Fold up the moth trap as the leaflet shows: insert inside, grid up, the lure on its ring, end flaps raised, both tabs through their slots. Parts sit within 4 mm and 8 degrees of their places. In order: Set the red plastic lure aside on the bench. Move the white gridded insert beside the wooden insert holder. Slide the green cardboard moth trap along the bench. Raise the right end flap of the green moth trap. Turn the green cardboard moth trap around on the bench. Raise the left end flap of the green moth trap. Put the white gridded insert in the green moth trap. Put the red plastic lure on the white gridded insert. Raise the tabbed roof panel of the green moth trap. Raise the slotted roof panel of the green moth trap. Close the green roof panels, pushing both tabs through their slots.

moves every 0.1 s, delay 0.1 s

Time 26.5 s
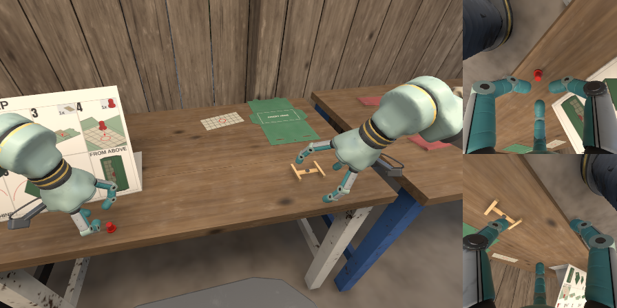C540 R562598349470592525418488444113t500433648i555532649m446532648e631564294 L424609328511598517401509511032t500524632i521488632m480488632e371560270

R578499484500493483500t500512501i485491500m516491500 L477465488524494483500
R578500484500494483500t500501499i501500499m498501499 L486477492515496489500
R579500484500494483500 L493488497508498494500
R579500484500493482500 L498495499
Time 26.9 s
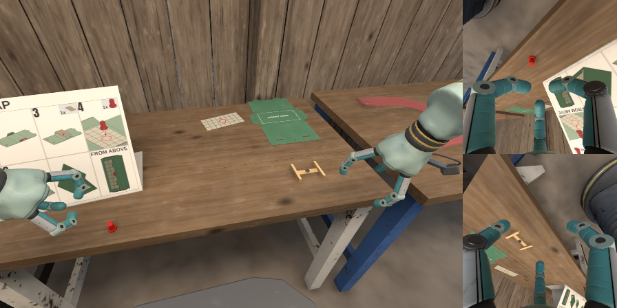C539 R588598344486596523422504438106t500436648i552530648m449530648e640556279 L418598325526587541403524509032t500524632i521488632m480488632e361562248

R579500484500493482500i504503499
R578500484500493483500
R578499484500494483500
R578499484500494483500
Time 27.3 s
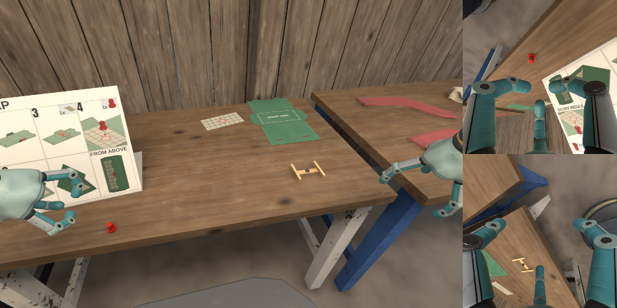C539 R611599340501597523428516432120t500432646i558534647m441534647e644548265 L417597325527586542404525509032t500524632i521488632m480488632e360562245

R578500484500493482500
R578500484501493482500e501484468 L500499499
R578500483501493483500
R576499483501494483500
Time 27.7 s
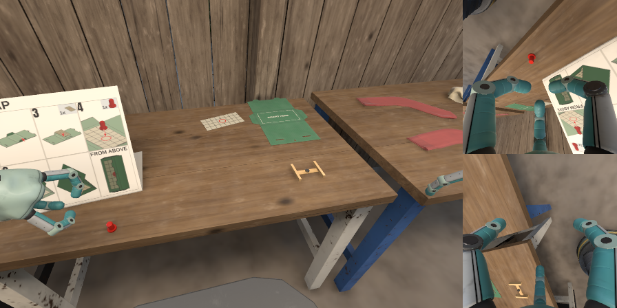C539 R640599335519595524440531427120t500432646i558534647m441534647e644541253 L417597325527586542404525509032t500524632i521488632m480488632e360563246

R572500484500494484500
R559500487500495487500
R544499490500496490500
R526498494
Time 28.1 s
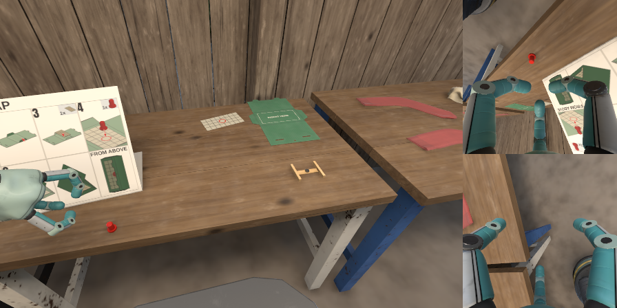C539 R661600331532591526449540423120t500432646i558534647m441534647e644537246 L417597325527586542404525509032t500524632i521488632m480488632e360563246

hold
hold
hold
hold
hold
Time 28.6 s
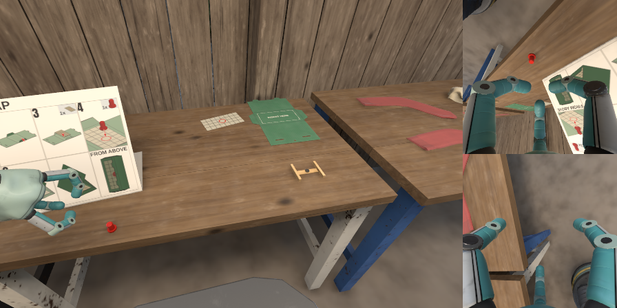C539 R668599330536589527453542422120t500432646i558534647m441534647e644536244 L417597325527587542404525509032t500524632i521488632m480488632e360563246

B501500505
B502499513
B504498523
B506498533
B508498542
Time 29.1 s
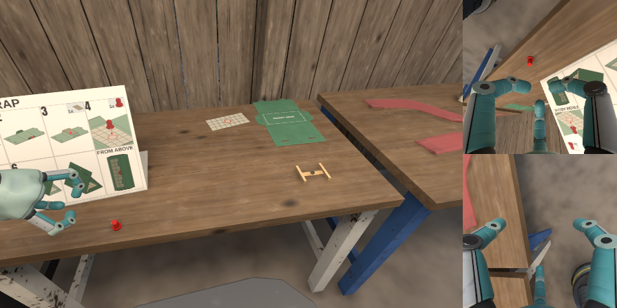C539 R668599330536589527453542422120t500432646i558534647m441534647e644536244 L417597326527586542404525509032t500524632i521488632m480488632e360563246

B509498550
B510497558
B511497565
B512497570
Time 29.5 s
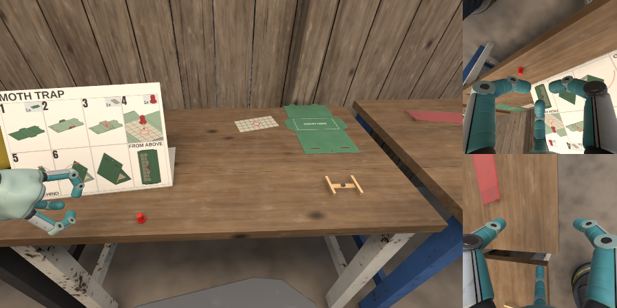C539 R668599330536589527453542422120t500432646i558534647m441534647e644536244 L417597325527587542404525509032t500524632i521488632m480488632e360563246

B513496575
B514496579
B515496581
B515496582
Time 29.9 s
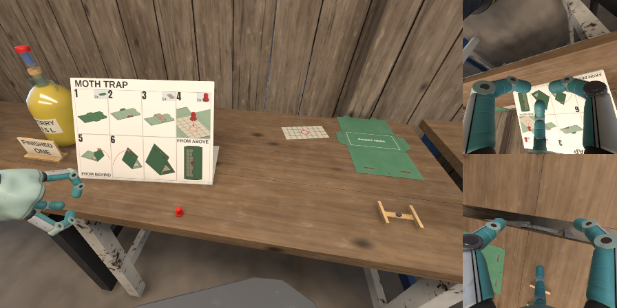C539 R668599330536589527453542422120t500432646i558534647m441534647e644536244 L417597325527587542404525509032t500524632i521488632m480488632e360563246

B515496582
R499498498 B515496581
B514496579
B513497576
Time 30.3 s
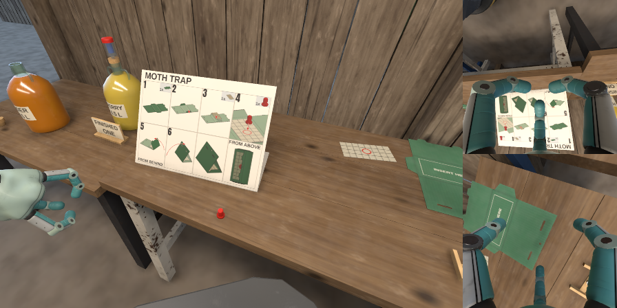C539 R668599330536589527453542422120t500432646i558534647m441534647e644536244 L417597325527587542404525509032t500524632i521488632m480488632e360563246

B512497571
B512497565
B511497558
B509497550
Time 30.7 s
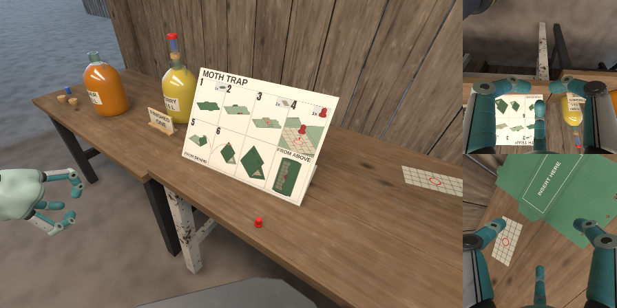C539 R668599329536589527453542422120t500432646i558534647m441534647e643536248 L417597325527586542404525509032t500524632i521488632m480488632e360563243

B507498542
B506498534
B504499524
B502499514
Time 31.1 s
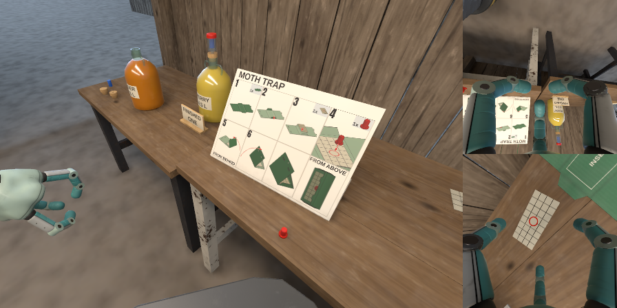C539 R668599329536589527453542422120t500432646i558534647m441534647e644536244 L417597325527586542404525509032t500524632i521488632m480488632e360563245

hold
hold
hold
hold
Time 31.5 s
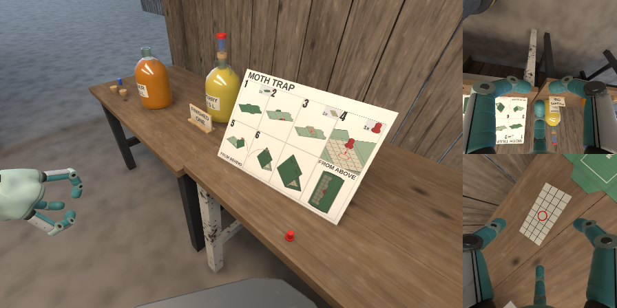C539 R668599329536589527453542422120t500432646i558534647m441534647e644536244 L417597325527586542404525509032t500524632i521488632m480488632e360563246

hold
R504509503495500506500
R510521506490500513500
R515532510486500519500
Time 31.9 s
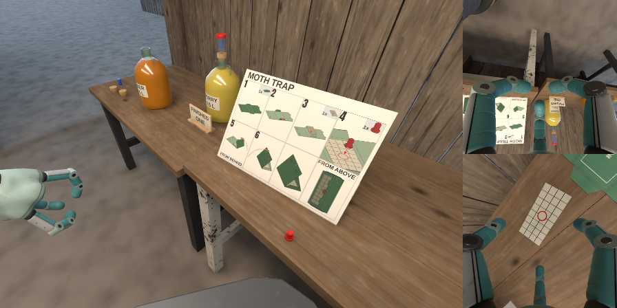C539 R668599330536589527453542422120t500432646i558534647m441534647e644537245 L417597325527587542404525509032t500524632i521488632m480488632e360563246

R518538512484500521500
R517538512485499521500
R514533510486499519500
R509526506490500515500
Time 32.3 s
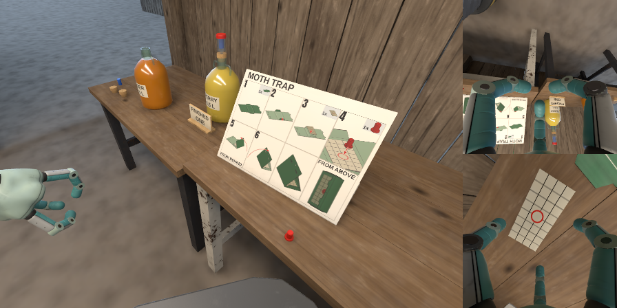C539 R673612333514599510446516417120t500432646i558534647m441534647e644545261 L417597325527587542404525509032t500524632i521488632m480488632e360563246

R504515502493500509500
R501506500497500504500
hold
hold
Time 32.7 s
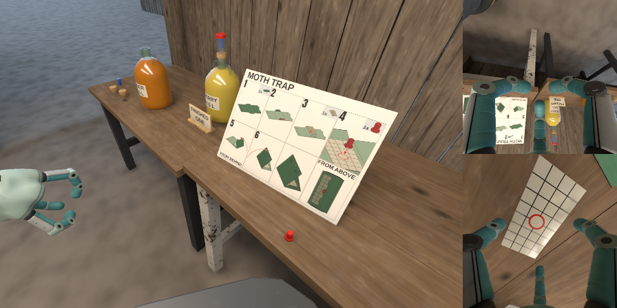C539 R675619335500600500446500416120t500432646i558534647m441534647e642554272 L417597325527587542404525509032t500524632i521488632m480488632e360562245

hold
R500506499
R500512498
R500516498
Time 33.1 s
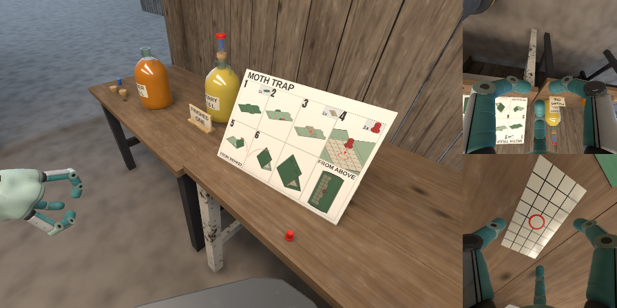C539 R675619335500600500446500416120t500432646i558534647m441534647e642555273 L417597325527587542404525509032t500524632i521488632m480488632e360563245

R500514498
hold
R499504499
Rt500508500i497498500m504498500
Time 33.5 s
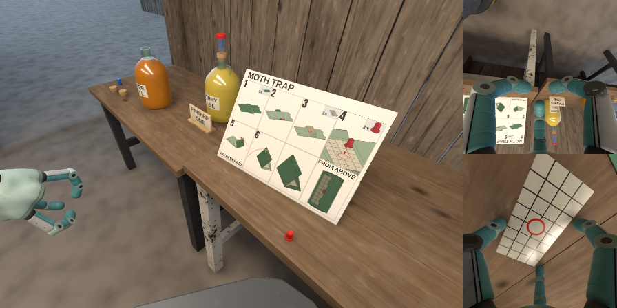C539 R676624335500600500446500416120t500432646i558534647m441534646e641556274 L417597325527587542404525509032t500524632i521488632m480488632e360563245

Rt500515500i490494500m511494500
Ri489494500m511494500
Rt500508500i488494500m512493500
Ri499500500m512493500
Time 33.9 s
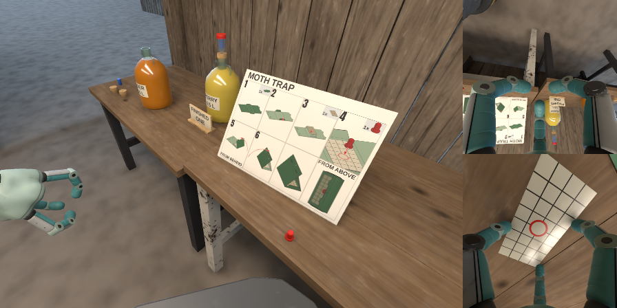C539 R676624335500600500446500416105t500443646i554531646m446531646e642556274 L417597325527586542404525509032t500524632i521488632m480488632e361563246

Rm511493501
Rt500494501i496497501m504497501
Rt500498501i490494501m506495501
Rt500502500i487493500m509494500
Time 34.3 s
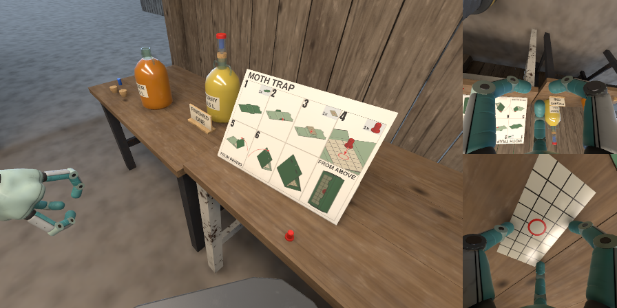C539 R676624335500600500446500416098t500445646i552530646m452529646e642556274 L417597325527586542404525509032t500524632i521488632m480488632e361563246

Ri488493500m509494500
R500502500t500505500i490494500m509495500
Rt500507500m508495500
Rm508494500
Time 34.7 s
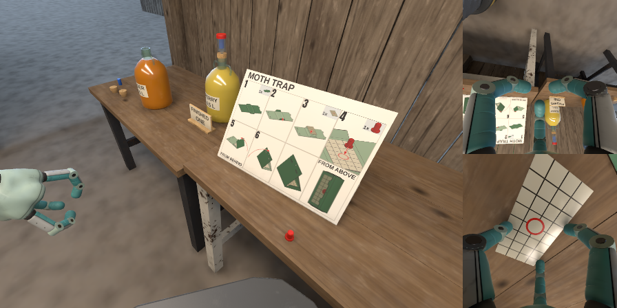C539 R676624335500600500445500416090t500442647i543526646m456526646e642556274 L417597325527586542404525509032t500524632i521488632m480488632e361563246

Rt500509500
Rt500508500i494494500
R500500500
R500497500
R500492500m506493499
R500486499
R496477498i498494499m502492499
R488468496501501501500
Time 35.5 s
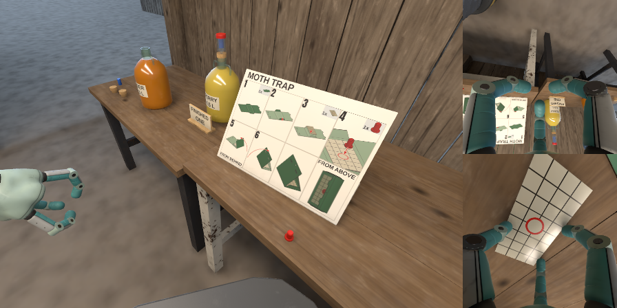C539 R675623335500600500446500416086t500442647i540525647m460525646e641555273 L417597325527587542404525509032t500524632i521488632m480488632e360563245

R473467493501501502500i495495499m505495499
R454473489501502504500
R437483485501502506500e506476466
R427488482501503507500e505480467
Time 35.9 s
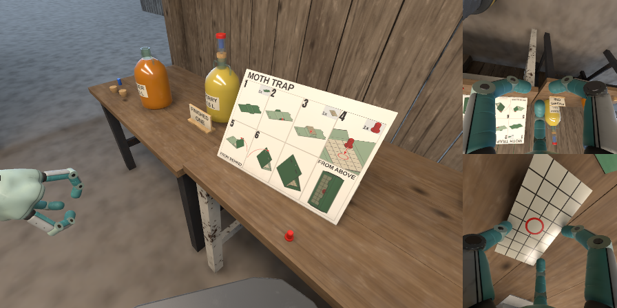C539 R669613334498600501445500417085t500442647i539525646m461525646e643550268 L417597325527587542404525509032t500524632i521488632m480488632e360563245

R423490481501503508500e504486470
R422490481501504508500
R422490482501504508500
R422491482501503508500
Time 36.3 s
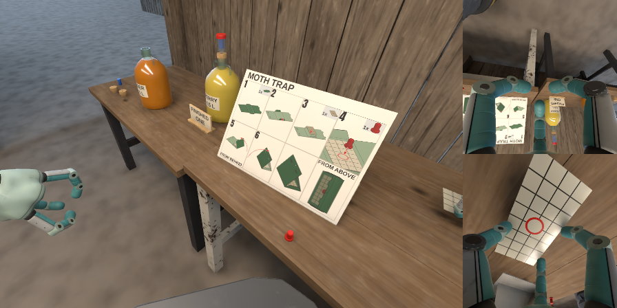C539 R645610328491600502442497418084t500442647i538525646m462525646e644544257 L417598325527587542404525509032t500524632i521488632m480488632e360563246

R422490482501503508500
R422490482501503509500
R422490484501503509500
R422489487502503509500e500510507
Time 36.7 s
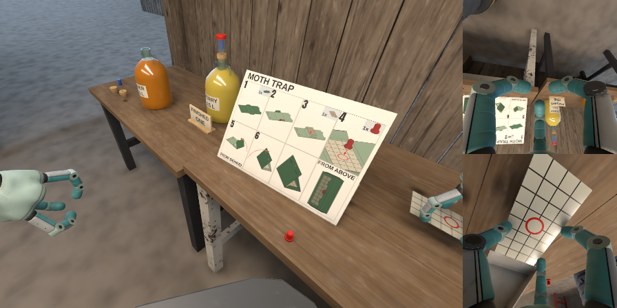C539 R619608323483599504439493421084t500442647i538525646m462525646e645542252 L417598325527587542404525509032t500524632i521488632m480488632e360563246

R421489492502504509500e500516517
R421488496502504510500
R422487501501504510500
R423486505501504511500
